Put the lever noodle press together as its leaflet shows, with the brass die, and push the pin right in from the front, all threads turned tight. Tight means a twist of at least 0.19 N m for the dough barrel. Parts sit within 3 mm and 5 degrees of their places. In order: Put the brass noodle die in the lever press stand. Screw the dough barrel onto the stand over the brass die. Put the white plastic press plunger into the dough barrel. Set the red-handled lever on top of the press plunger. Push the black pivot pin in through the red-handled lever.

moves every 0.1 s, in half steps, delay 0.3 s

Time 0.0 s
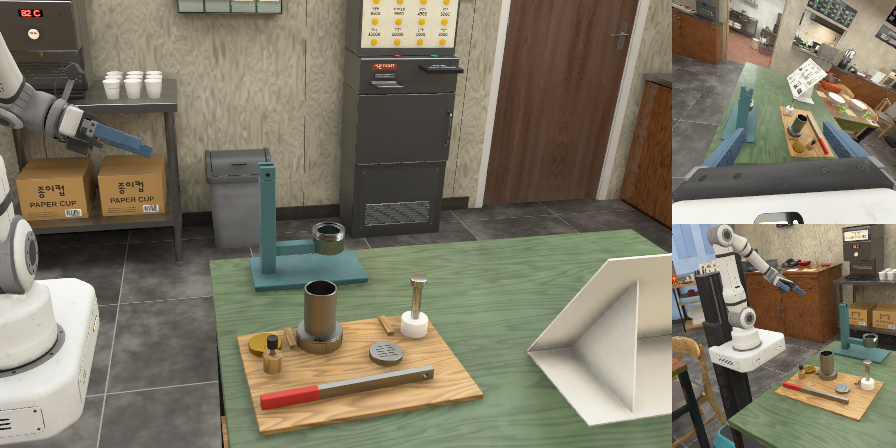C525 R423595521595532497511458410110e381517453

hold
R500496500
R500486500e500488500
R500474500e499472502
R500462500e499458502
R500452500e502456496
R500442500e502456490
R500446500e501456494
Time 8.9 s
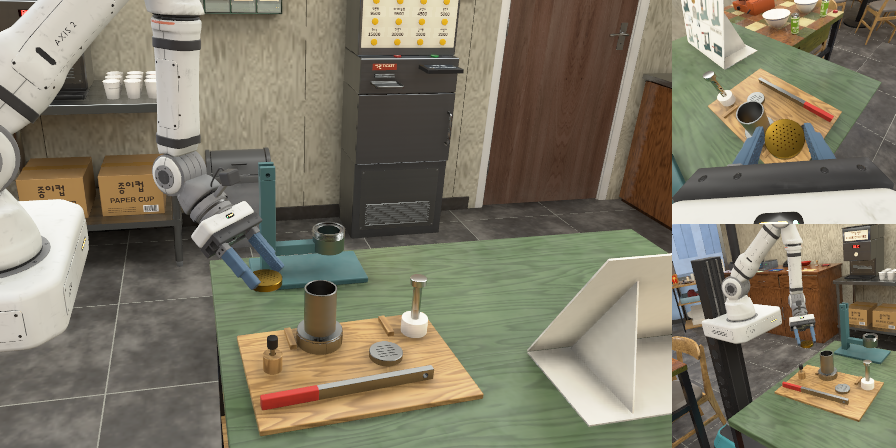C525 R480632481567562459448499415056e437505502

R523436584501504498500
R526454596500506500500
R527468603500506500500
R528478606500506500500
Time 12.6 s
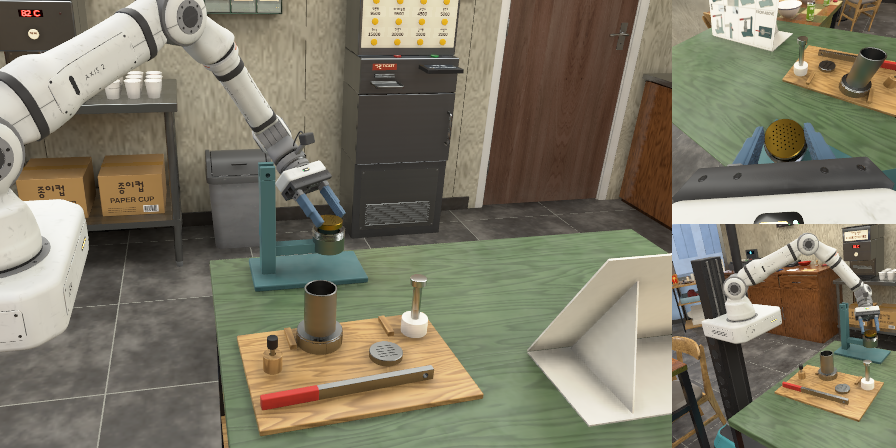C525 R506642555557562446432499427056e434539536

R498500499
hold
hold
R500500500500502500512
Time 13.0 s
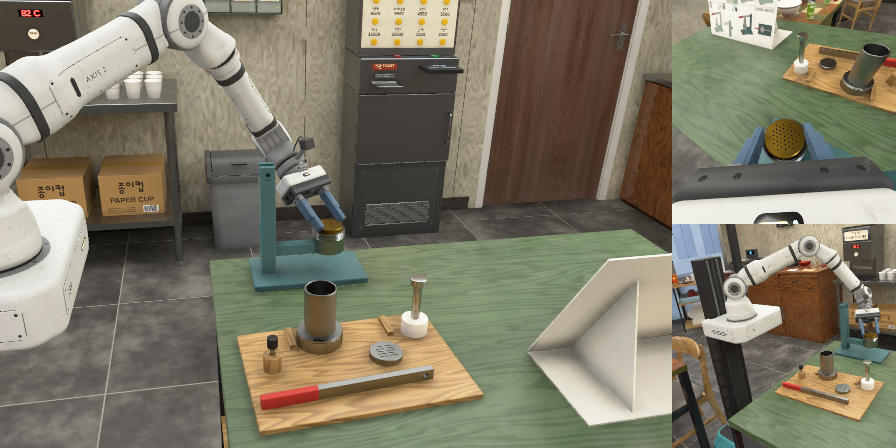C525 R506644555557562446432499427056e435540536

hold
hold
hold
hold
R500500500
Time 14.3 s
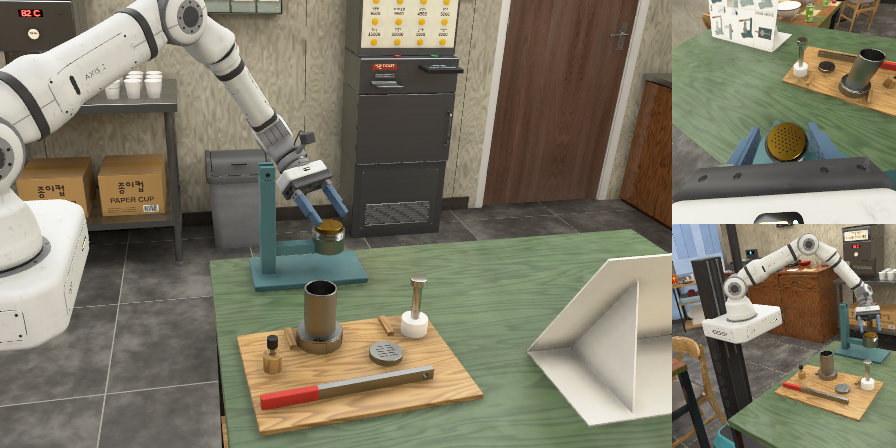C525 R507639555557562446431500427069e434537535

R590510445523494531500
R580512438525492532500
R555512426525492532500
R525510414524492529500
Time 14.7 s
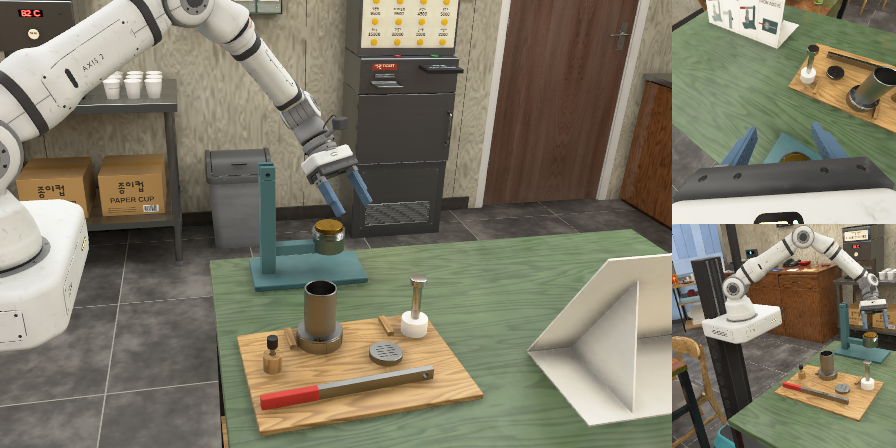C525 R520632548548575455434498425077e442529524

R489508406523492526500
R458506401519494525503
R440504401517494521500
R432504404515496520500
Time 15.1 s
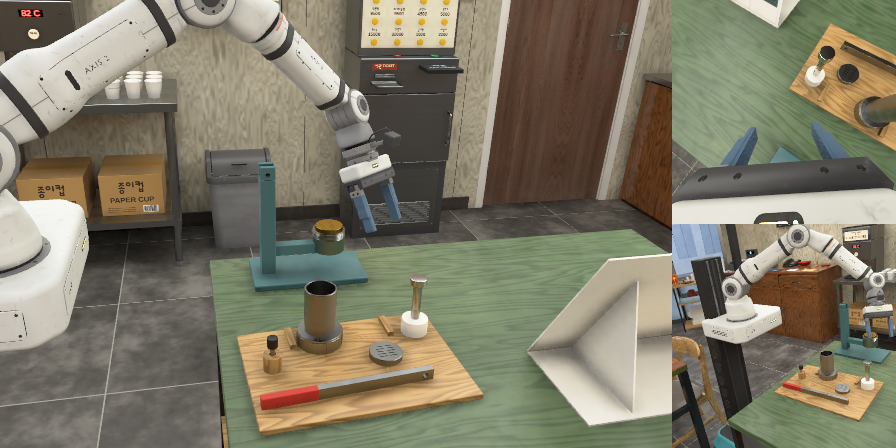C525 R532635534532590472439497421077e452526509

R430506405515496520500
R430504405515496520500
R431504403513496519500
R431504406513496519500
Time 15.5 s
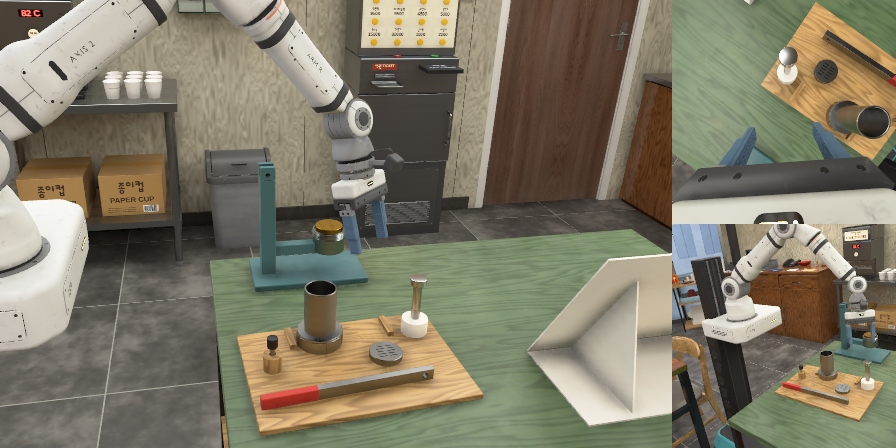C525 R522636514519597485442498418080e451515495

R439504418512496517500
R451502435509496513500
R471500462505498509500
hold
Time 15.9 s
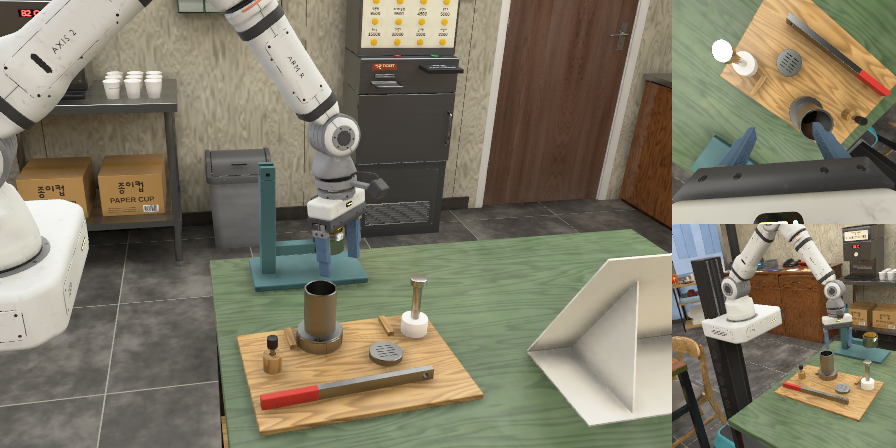C525 R508637495506600495445499417080e448507481

hold
hold
hold
R499518502500498500490
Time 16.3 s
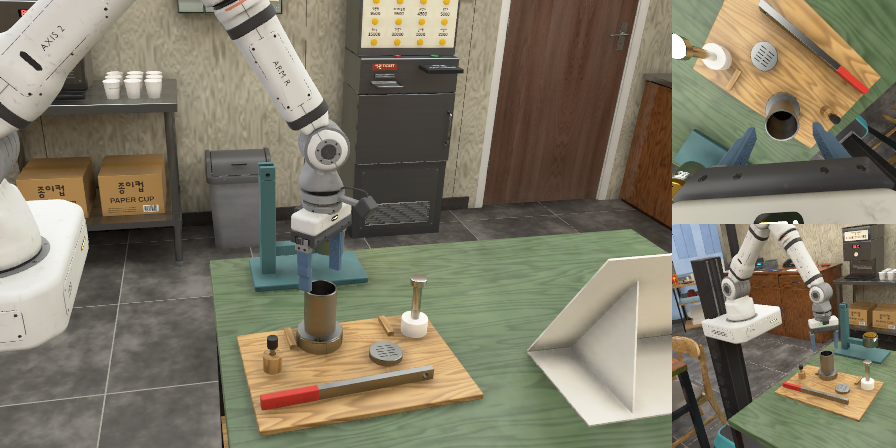C525 R501638486500600500446500416080e448504475

R500538504
R500552504
R503552504
R499546502
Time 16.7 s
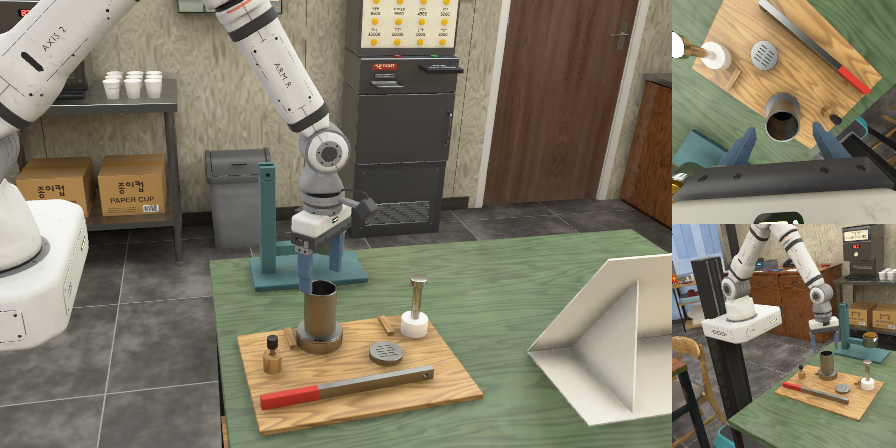C525 R501640487500600500447500415079e448505475

R499534502
R500518500
hold
R498500499
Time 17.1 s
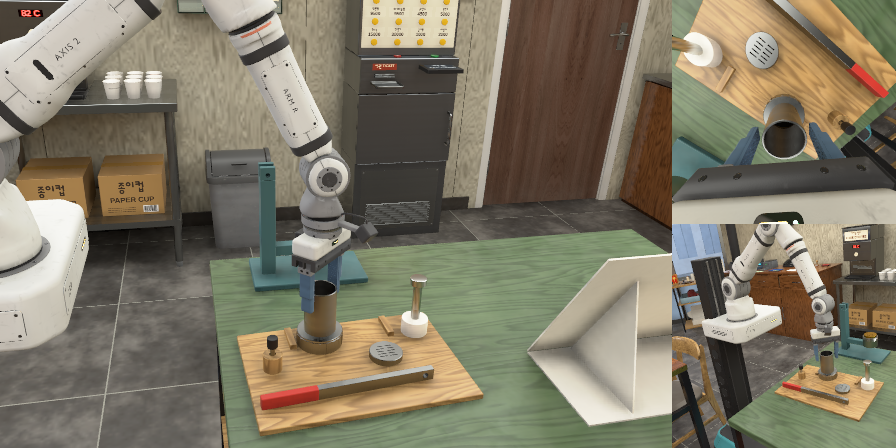C525 R502650487500600500447500415070e454511477

R498500499500500500460
R500500500500500500460
R500500500500500500460
R500498500500500500460
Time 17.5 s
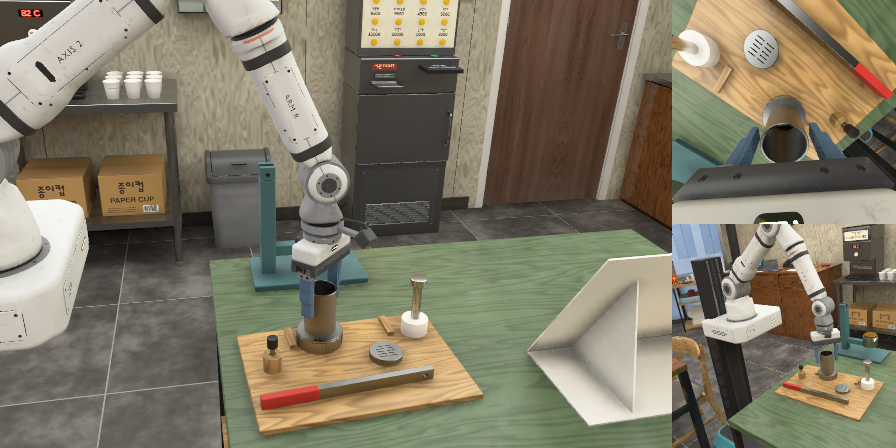C525 R501651487500600500447500415070e455513477

R498498499500500500460
R500498500500500500490
R500498500500500500490
R500498500500500500490
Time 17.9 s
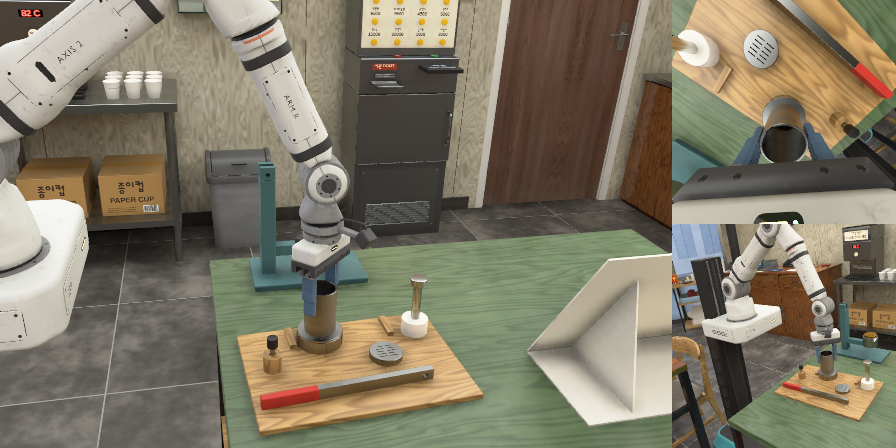C525 R502651487500600500447500415055e455513477

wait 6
R500496500
hold
hold
R500470500
R501442503
R500412509
R497398521
R497406549
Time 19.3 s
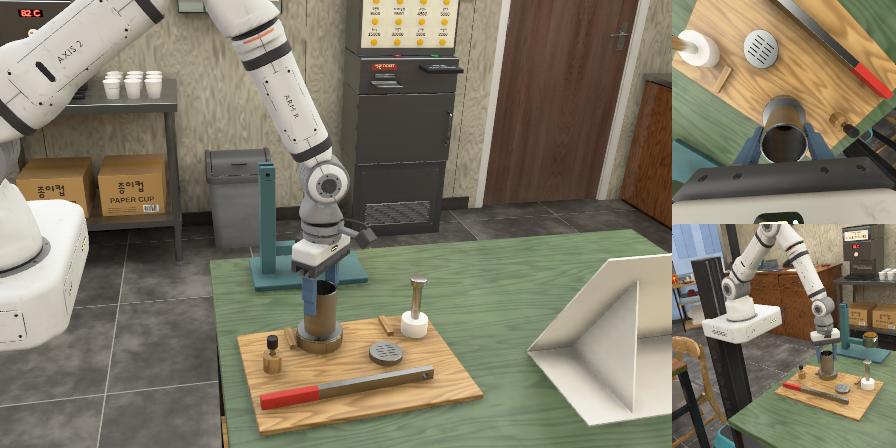C525 R502650487500600500447500415055e455512477

R496428580
R493448599
R495456606
R493462605
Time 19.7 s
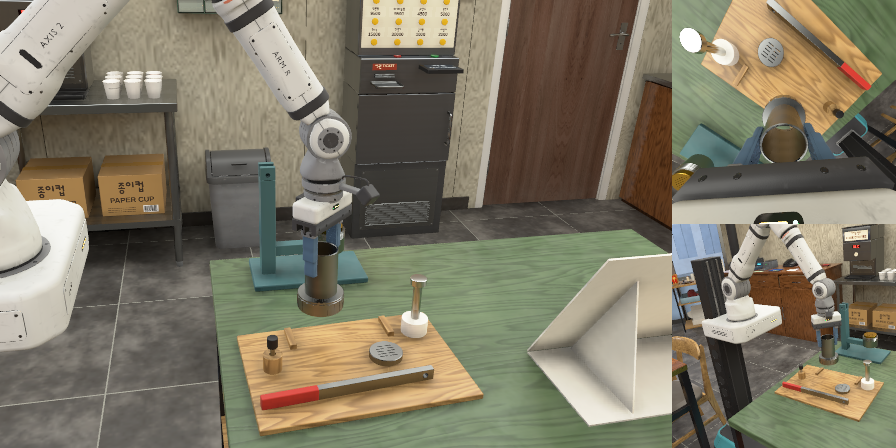C525 R501632492500600500447500415055e444502477

R494468608
R493474609
R492480611
R492488611
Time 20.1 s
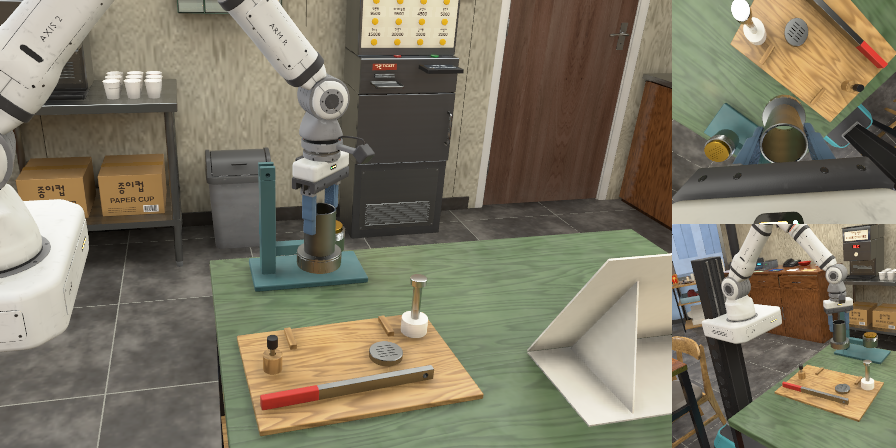C525 R500623512500600500447500415055e439500486

R492494611
R493498609
R494500608
R493500594
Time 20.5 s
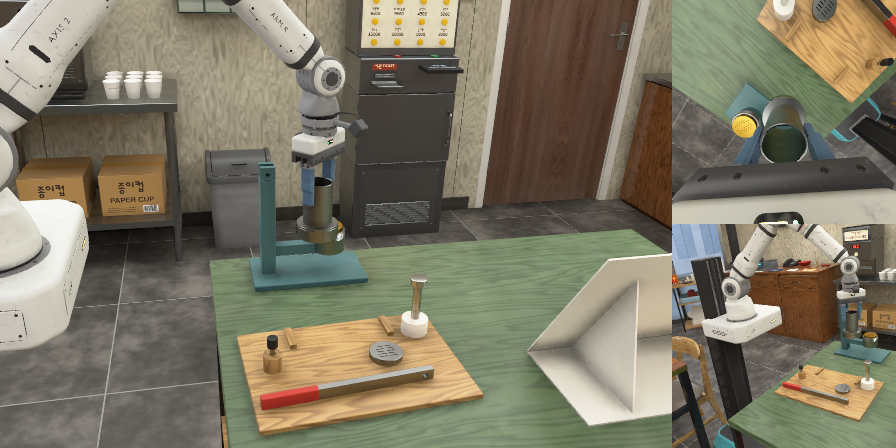C525 R498620535500600500447499415055e437503497

R494500574
R496498542
R499496515
hold
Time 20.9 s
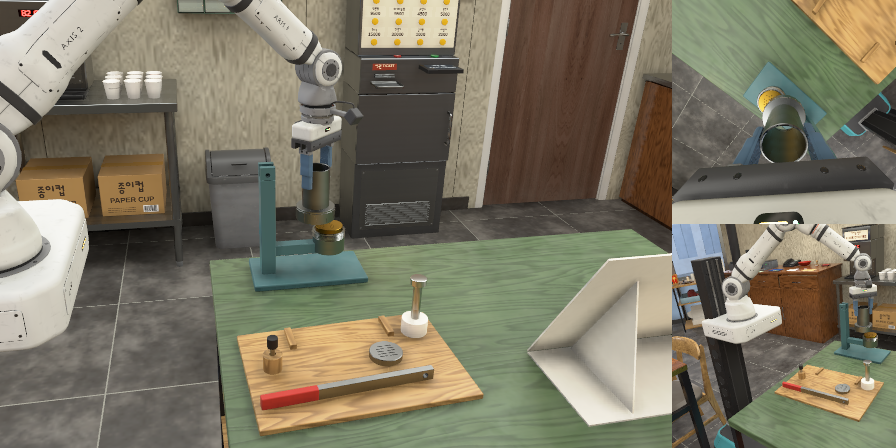C525 R497621556500600500447499415055e438510508

hold
hold
hold
hold
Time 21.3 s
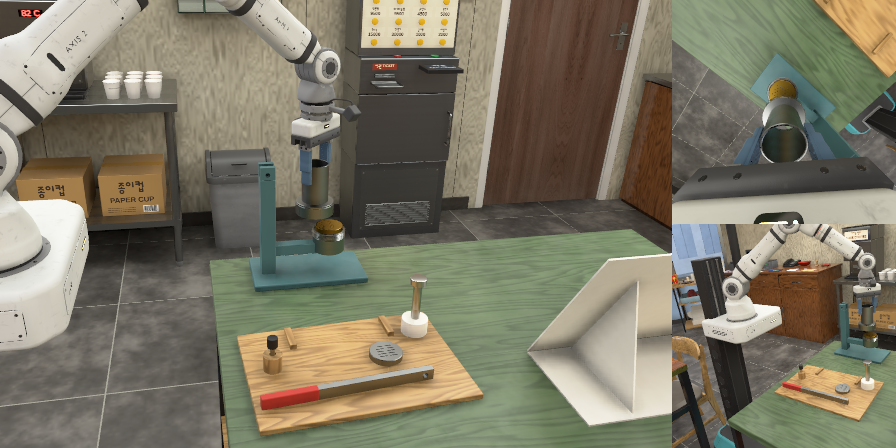C525 R497621562500600500447500415055e438512511

hold
R511500490495500491500
R526506481491500482500
R524516482491500482500
R513524491493500490500
R504524497
